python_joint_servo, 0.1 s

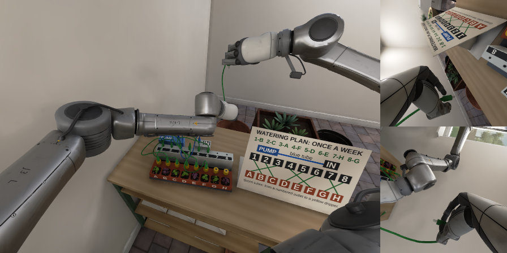R joints 25 90 -10 109 -49 35 71, 598 -324 530, 91 13 -40, -12 99 5, 0, tips 18 40 122, 20 62 123, 7 49 67, -11 46 60. L joints 89 2 -90 77 41 -31 -8, 625 -361 263, 73 -22 -65, 37 92 11, 10, tips 16 -32 134, 17 -69 135, 7 -47 80, -11 -43 72. Torso joints 809. Base. Head -19 42. Camera 135 -31 714, 70 -24 -67, -32 -95 0
right.servo_j([0.430, 1.575, -0.182, 1.901, -0.850, 0.613, 1.231])
right.gripper.move(0.000)
right.move_thumb(0.018, 0.040, 0.122)
right.move_index(0.020, 0.062, 0.123)
right.move_middle(0.007, 0.049, 0.067)
right.move_ring(-0.011, 0.046, 0.060)
left.servo_j([1.550, 0.043, -1.566, 1.336, 0.715, -0.534, -0.143])
left.gripper.move(0.010)
left.move_thumb(0.016, -0.032, 0.134)
left.move_index(0.017, -0.069, 0.135)
left.move_middle(0.007, -0.047, 0.080)
left.move_ring(-0.011, -0.043, 0.072)
torso.move(0.809)
base.move(0.000, 0.000, 0.000)
head.move(-0.328, 0.732)

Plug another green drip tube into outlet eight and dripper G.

right.move_thumb(0.025, 0.052, 0.118)
right.move_index(0.022, 0.049, 0.116)
left.gripper.move(0.005)
left.move_thumb(0.016, -0.035, 0.135)
left.move_index(0.017, -0.064, 0.135)
left.move_middle(0.006, -0.047, 0.081)
head.move(-0.326, 0.732)
